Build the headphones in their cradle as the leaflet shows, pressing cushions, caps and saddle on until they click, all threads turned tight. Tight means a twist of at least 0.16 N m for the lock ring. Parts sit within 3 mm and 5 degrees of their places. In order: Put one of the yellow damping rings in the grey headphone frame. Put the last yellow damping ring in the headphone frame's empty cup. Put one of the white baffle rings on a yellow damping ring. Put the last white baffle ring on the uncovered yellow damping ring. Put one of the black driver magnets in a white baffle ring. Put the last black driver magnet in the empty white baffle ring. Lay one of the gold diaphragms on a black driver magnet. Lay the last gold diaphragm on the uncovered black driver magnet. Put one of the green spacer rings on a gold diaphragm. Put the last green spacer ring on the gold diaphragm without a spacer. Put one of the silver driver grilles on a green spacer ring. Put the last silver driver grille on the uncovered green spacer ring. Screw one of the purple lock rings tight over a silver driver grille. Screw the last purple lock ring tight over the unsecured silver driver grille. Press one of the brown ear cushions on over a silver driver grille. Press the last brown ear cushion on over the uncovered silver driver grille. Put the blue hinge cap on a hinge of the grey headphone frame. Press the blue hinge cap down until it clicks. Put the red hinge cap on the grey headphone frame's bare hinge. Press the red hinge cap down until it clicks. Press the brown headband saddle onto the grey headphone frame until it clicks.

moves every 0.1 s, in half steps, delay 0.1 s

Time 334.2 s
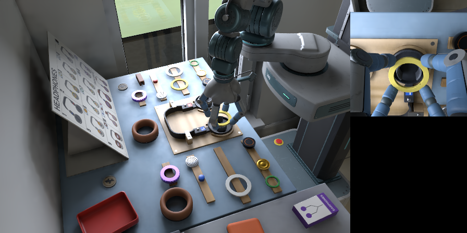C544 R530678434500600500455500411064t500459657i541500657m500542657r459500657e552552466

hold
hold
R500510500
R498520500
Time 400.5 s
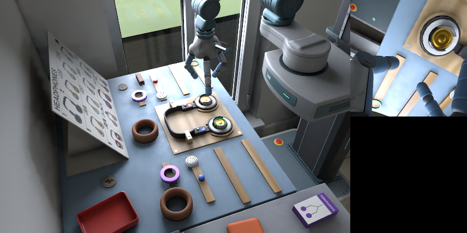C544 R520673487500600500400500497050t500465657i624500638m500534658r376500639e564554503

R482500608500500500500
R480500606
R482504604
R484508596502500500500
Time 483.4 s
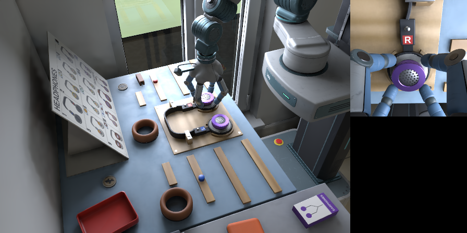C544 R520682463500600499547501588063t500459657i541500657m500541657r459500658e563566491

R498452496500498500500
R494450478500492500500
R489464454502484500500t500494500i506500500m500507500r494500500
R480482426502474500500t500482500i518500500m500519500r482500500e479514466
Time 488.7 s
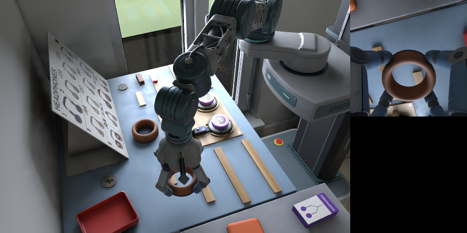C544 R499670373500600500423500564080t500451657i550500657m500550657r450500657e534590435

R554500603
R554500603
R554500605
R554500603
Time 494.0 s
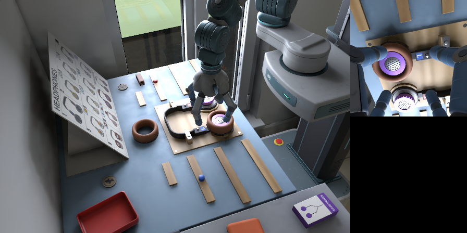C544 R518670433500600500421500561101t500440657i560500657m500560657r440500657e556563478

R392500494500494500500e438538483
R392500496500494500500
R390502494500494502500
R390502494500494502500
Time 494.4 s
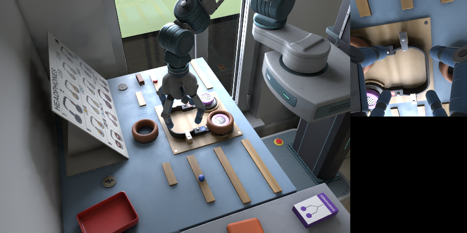C544 R495670432501600500418501557101t500440657i560500657m500560657r440500657e542571474

R394504494500494502500
R402508496498494502500
R428522496
R458530497500498502500
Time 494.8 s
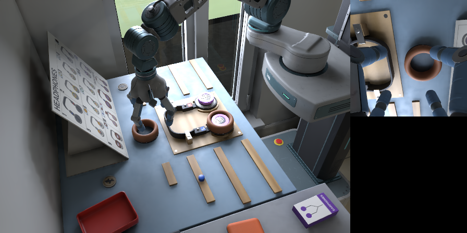C544 R473671431501600500415501553101t500440657i560500657m500560657r440500657e527579470

R482522498
hold
hold
hold
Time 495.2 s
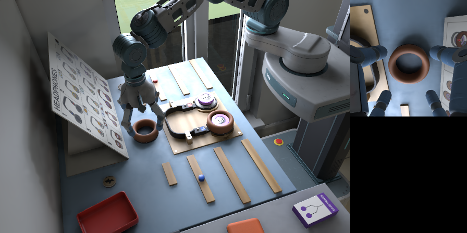C544 R467675430501600500415501553101t500440657i560500657m500560657r440500657e522583467

hold
R500518500
R500536500e496520498
R500546500e492526496
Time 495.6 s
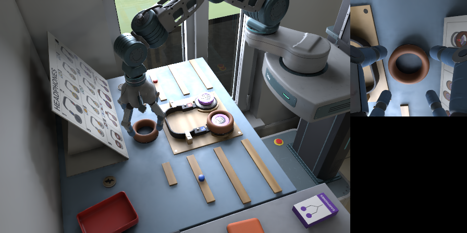C544 R467676430500600500415500553101t500440657i560500657m500560657r440500657e522583467

R500544500e492524496
R500534502
R500524500
R500510500
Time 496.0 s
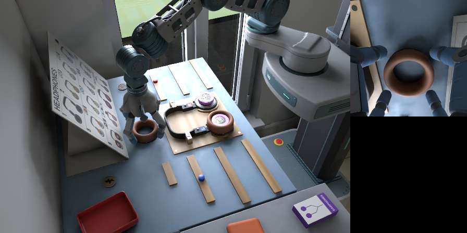C544 R467685430501600500415500553101t500440657i560500657m500560657r440500657e521588466

hold
hold
Rt500512500i488500500m500488500r512500500
hold
Rt500511500i488500500m500488500r512500500
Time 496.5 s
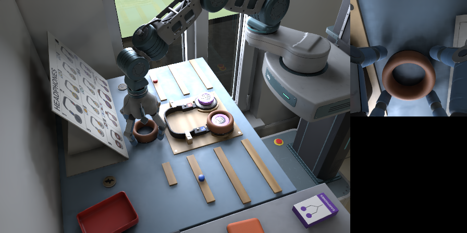C544 R467686430500600500415500553097t500442657i558500657m500558657r442500657e520588466

Rt500504499i492500499m500492499r508500499
Rt500512498i481500496m500480496r519500496
Rt500519495i470500491m500469491r530500491
Rt500520495i468500491m500468491r531500491
hold
Ri469500491
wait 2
R500476500
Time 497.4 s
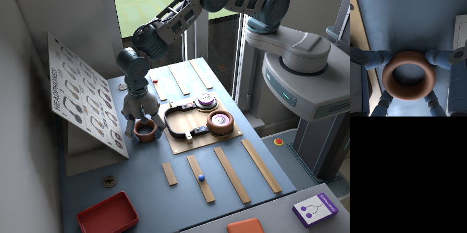C544 R467686430500600500415500553081t500451657i550500657m500550657r450500657e520588466

R502450502
R510430506
R522428512
R545446527
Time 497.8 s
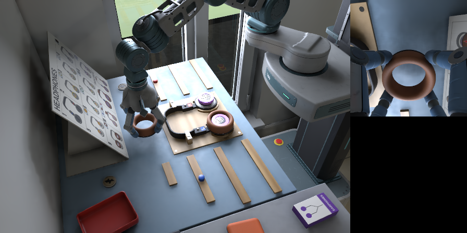C544 R468677431500600500415500553081t500451657i550500657m500550657r450500657e523583468

R569472544e559460545
R585490554
R591496556
R593500554500498498500
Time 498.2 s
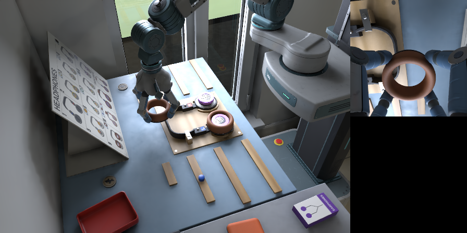C544 R481670439500600500415500553081t500451657i550500657m500550657r450500657e535574476

R593500556
R593500558
R591500558
R591500556500498498500
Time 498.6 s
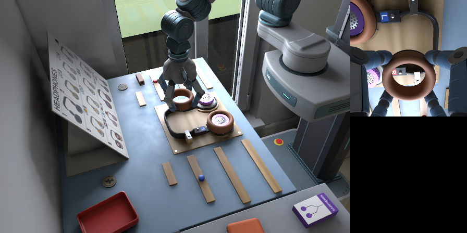C544 R500670451500600500415500552081t500451657i550500657m500550657r450500657e550565486

R585504552e567478537
R563516539
R539526525
R518520510
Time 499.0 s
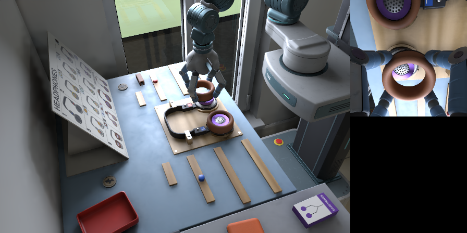C544 R518671461500600499414500551081t500451657i550500657m500550657r450500657e563560493

hold
hold
hold
hold
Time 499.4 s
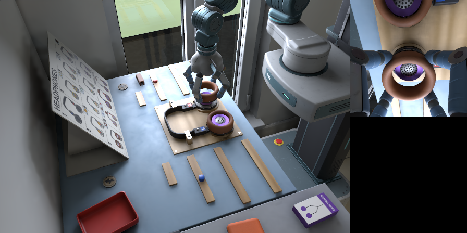C544 R520674463500600500414501551081t500451657i550500657m500550657r450500657e563560494

R500510500
R500522500
R500526500
R500526502
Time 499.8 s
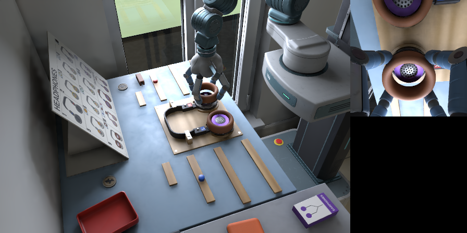C544 R520676463501600500414501551081t500451657i550500657m500550657r450500657e562561493

R500524500
R500524500
R500520500
R500516500
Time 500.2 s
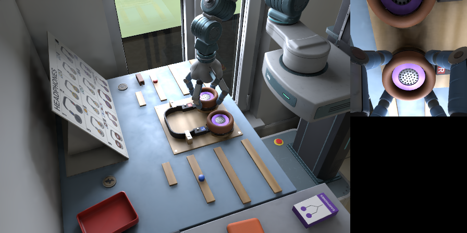C544 R520681463501600500414501551081t500451657i550500657m500550657r450500657e559563491

R500518500
R500522500
hold
hold
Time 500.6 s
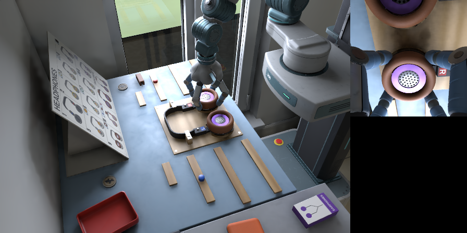C544 R520683463500600500414500551080t500451657i550500657m500550657r450500657e558563490

R500508500
R500498500
R498496500
R498496500500500500500
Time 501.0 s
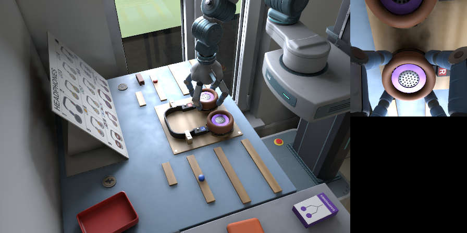C544 R520682463500600500414500551080t500451657i550500657m500550657r450500657e559563491

hold
hold
R500500500
hold
hold
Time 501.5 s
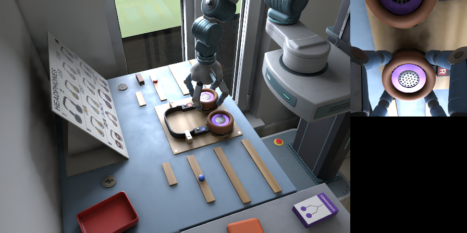C544 R520682463500600500414500551082t500450657i550500657m500551657r450500657e559563490

hold
Rt500512498i481500496m500481496r519500496
Rt500502500i497500500m500497500r503500500
Rt500498500i502500500m500502500r498500500
Rt500496500i504500500m500504500r496500500
Rt500493500i507500500m500507500r493500500
Rt500493500i507500500m500507500r493500500
Ri505500500m500504500r495500500
Rt500498500i502500500r498500500
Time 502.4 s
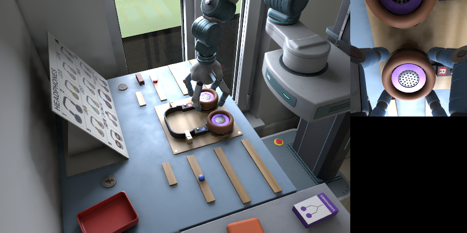C544 R520682463500600500414500551097t500442657i558500658m500558657r442500657e559563491

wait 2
R500476500
R500454500
R500448500
R500458500
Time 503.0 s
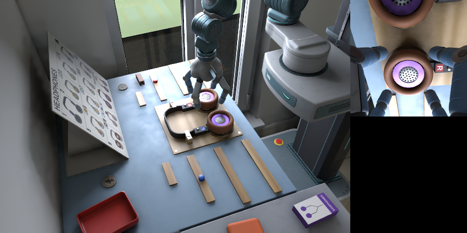C544 R520677463500600500414500551098t500441657i558500657m500558657r442500657e561561492

R498476500
hold
R500500500
hold
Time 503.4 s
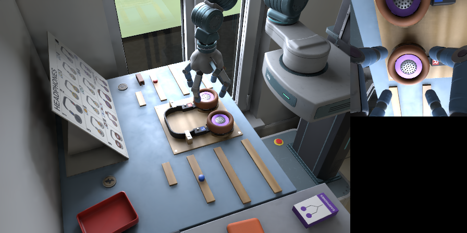C544 R520672463500600500414500551098t500441657i558500657m500558657r442500657e564559494

hold
Rt500498501i504500501m500502501r496500501
Rt500490503i515500501m500511502r483500501
Rt500479503i538500497m500523502r461500497
Rt500473500i551500488m500529500r449500488
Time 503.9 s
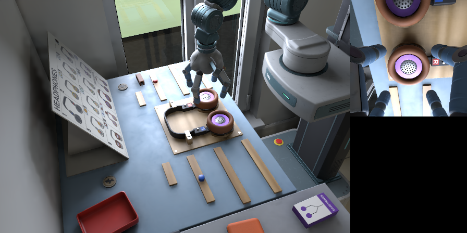C544 R520672463500600500414500551111t500435659i567500659m500564659r432500659e564559494

Rt500476498i545500484m500525498r456500484
Ri529500484r472500484
Ri516500488r484500488
Ri509500493r491500493
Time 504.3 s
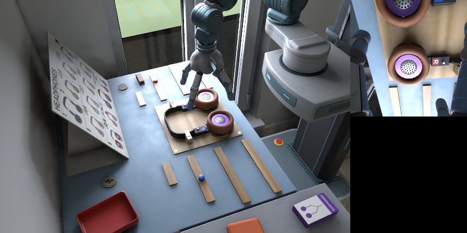C544 R520672463500600500414500551160t500407658i617500644m500592658r383500644e564559494

hold
R498500488500498500500t500512500m500488500
R497500466500492500500i501500499
R493498438500486500500t500510499m500489499
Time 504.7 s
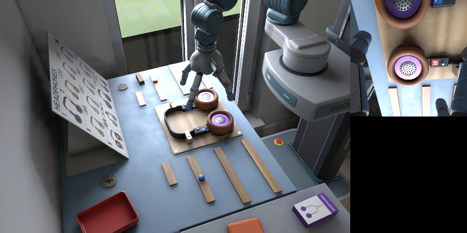C544 R520672461500600500414500550155t500413659i624500638m500587658r376500638e563559494

R490498416500482500500t500509499m500490499
R488498402500478500500t500511500m500489500
R488498398500476500500t500511500m500488500e473522445
R490498398500476500500t500511500m500488500
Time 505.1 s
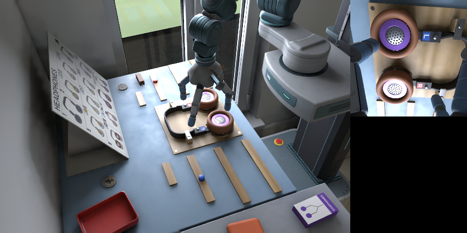C544 R517671443500600500407500538129t500427658i624500638m500574658r376500638e558561485

R490498398498478500500t500511500m500488500
R488498396498478500500t500511500m500488500
R488498396500478500500t500511500m500488500
R490496396500476502500t500511500m500488500
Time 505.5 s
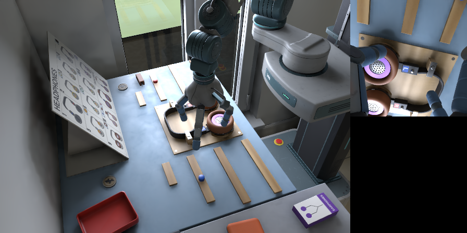C544 R515671421501600500402501522101t500440658i624500638m500560658r376500638e551566472

R488498398498476502500t500512500m500488500
R488498398498478500500t500512500m500488500e474534431
R488498398498478500500t500512500m500488500e476538431
R490504404498478502500t500513500m500487500
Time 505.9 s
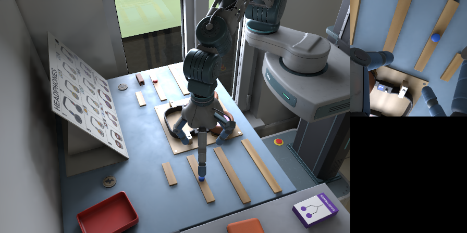C544 R513670400501600500400501505072t500455658i624500638m500546658r376500638e545572457

R492514414500480502500t500513500m500487500
R493526436500486500500t500513500m500487500
R497542462t500503499m500494499
R498538484t500507498i499500501m500490497r501500501
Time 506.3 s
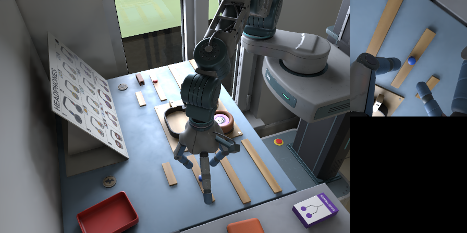C544 R511674383501600501400501493041t500471658i624500638m500531658r376500638e541580443

R498520496t500504500i499500500m500495500r500500499
Rt500506498i499500501m500492497r501500500
Rt500511495i496500504m500483493r504500504
Rt500502499i501500500m500497499r499500500
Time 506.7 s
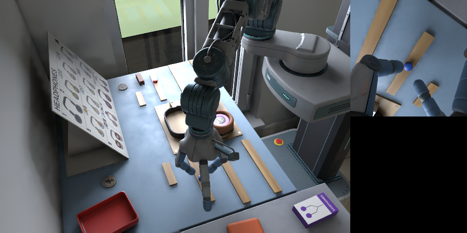C544 R511678382501600500400501493028t500476656i623500639m500523656r377500639e540583440

R502504500t500506498i497500503m500492497r502500502
R502520500t500495502i502500498m500505503r498500498
R502538500t500502500i499500501m500496499r503500502
R500540500t500494503i503500497m500509504r498500498
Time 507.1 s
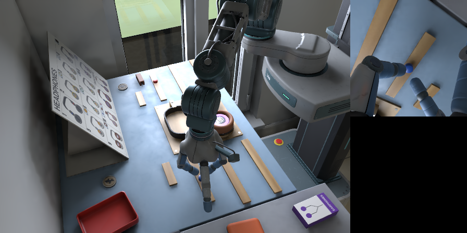C544 R511681382501600500400501493019t500480655i622500640m500517654r378500640e540583440

R500532500i502500498
R500516502
hold
R500500500
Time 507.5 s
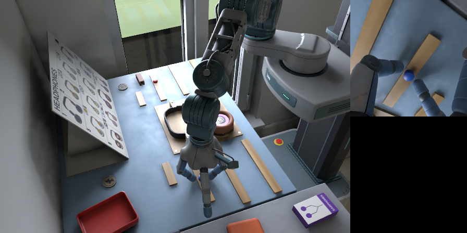C544 R511687382501600500400501493030t500475657i624500638m500524657r377500639e539586438

Rt500505500m500495500
Rt500511500m500489500
Rt500511500
Rt500502499i499500501m500496499r500500501
Rt500502498i495500504m500493496r504500504
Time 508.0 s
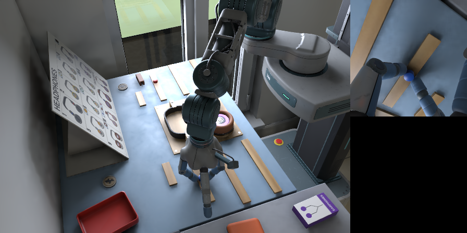C544 R511686382501600500400501493015t500484658i624500638m500518658r377500638e539586439

Rt500503497i493500506m500492495r507500506
Rt500507497i493500506m500490495
Rt500508497i493500505m500490496r507500505
Ri493500505r507500505
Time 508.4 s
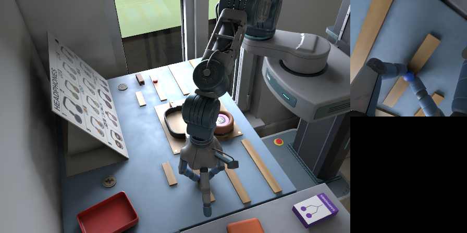C544 R511686382501600500400501493014t500483656i618500643m500516656r382500643e539586439

Ri493500505r507500505
Ri493500505m500489495r507500505
Ri493500505r507500505
R500488500i493500504r507500504
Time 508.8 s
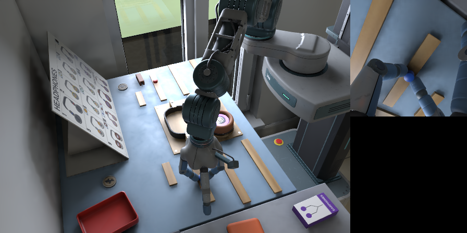C544 R511686382501600500400501493013t500484657i610500649m500516657r390500649e539586439

R500466500i493500504r506500504
R500442504
R500426514i495500502r504500502
R499434536500512500500r500500499e517466546
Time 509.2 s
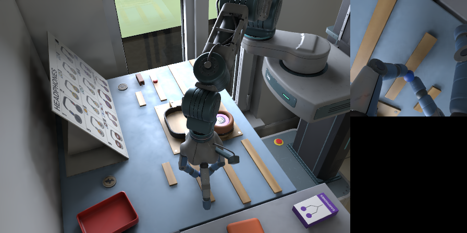C544 R511680382500600500400500493013t500484657i602500654m500516657r397500654e540583440

R499458564500528500500i497500501r499500499
R498480588500542500500i498500501r502500501
R500492598500548500500r505500502
R500498604502552500500
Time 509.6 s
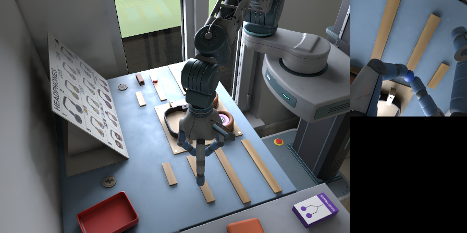C544 R511670395500600500401500510013t500484657i598500655m500516657r398500654e543575452

R500500606502552498500
R500504602500548498500
R500512594500544500500e521486558
R500524572502532500500e515500538
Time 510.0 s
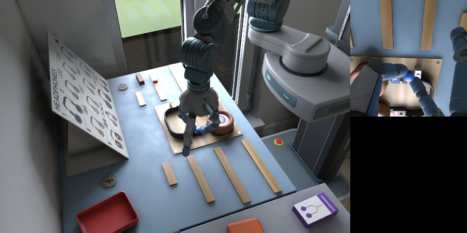C544 R511670416500600499411500546013t500484657i598500656m500516657r403500656e547569467

R499538544502516498500
R500538520
hold
R500504502
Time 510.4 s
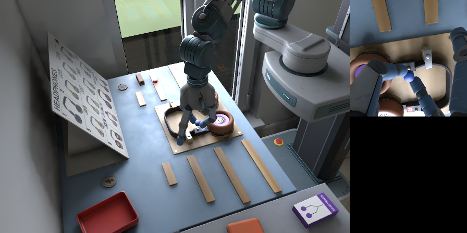C544 R511677427501600500419501559013t500484657i598500656m500516657r403500656e548570472

hold
hold
R500508500
R500518498
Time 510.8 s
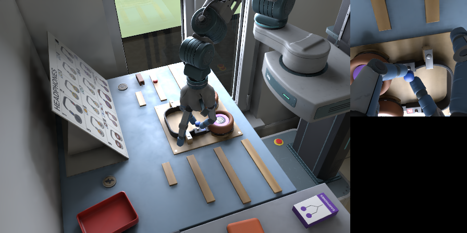C544 R511677427501600500419500558013t500484657i598500656m500516657r403500656e548570472

R500522498
R500520500t500505497m500492496
R500512502t500502499m500497499
Rt500499500m500501500
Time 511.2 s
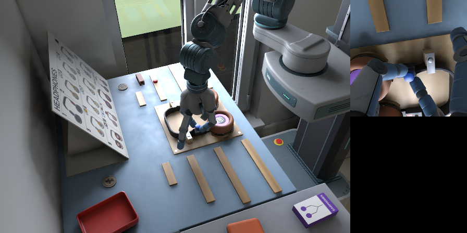C544 R511681427501600500419500558013t500484657i598500656m500516657r403500656e547572470

Rt500497500m500503500
Rt500495500m500505500
hold
Rt500497500i509500495m500503500r491500496
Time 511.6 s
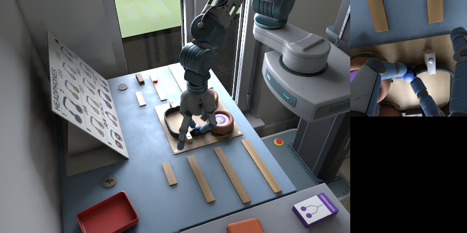C544 R511682427501600500419500558019t500481657i598500656m500519657r403500656e547572470

Rt500498500i515500491m500502500r482500490
Rt500498501i515500491r482500489
Ri514500491m500502501r486500490
Ri510500493r489500491
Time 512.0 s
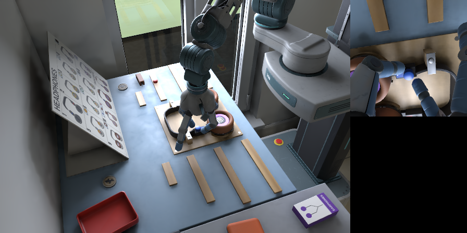C544 R511682427501600500419500558025t500478657i610500649m500522657r389500648e547572470

Ri509500493r492500493
Ri507500494r494500495
hold
R500492500i503500497
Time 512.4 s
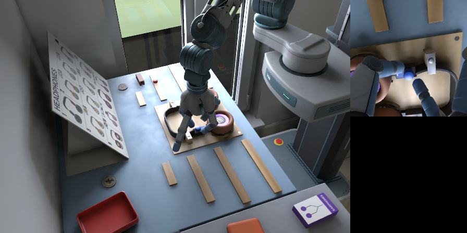C544 R511682427501600500419500558028t500477658i621500641m500523658r378500639e547572470

R500476500
R500474500t500505500m500494500
R500484500
Rt500506500m500494500
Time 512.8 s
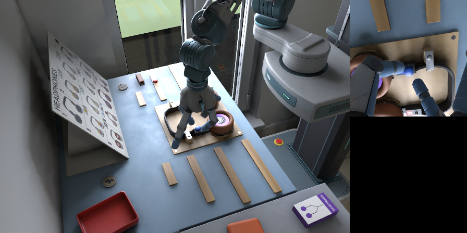C544 R511678427500600500419500558026t500478658i624500638m500523658r376500638e548570471

Rt500506500m500494500
Rt500506500m500494500
Rt500506500m500494500
Rt500506500m500494500
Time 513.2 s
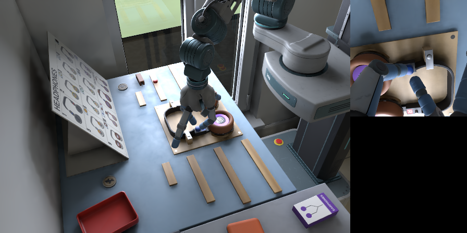C544 R511678427501600500419500558011t500485658i624500638m500515658r376500638e548570472

Rt500506500m500494500
Rt500505499m500494499
Rt500505498i500500501m500493497r501500501
R500504500t500509495i498500502m500486492r506500505
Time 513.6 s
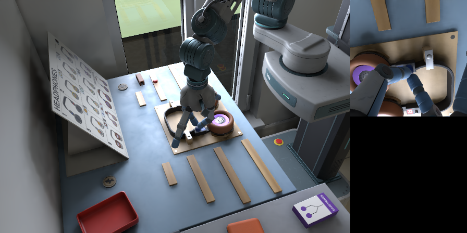C544 R511678427501600500419500558000t500492658i624500638m500509658r376500638e548570472

R500508500t500504498i493500506m500494497r507500506
R500512500r507500506
R500514500i493500505r507500505
R500516500t500505497i494500505m500491495r506500505
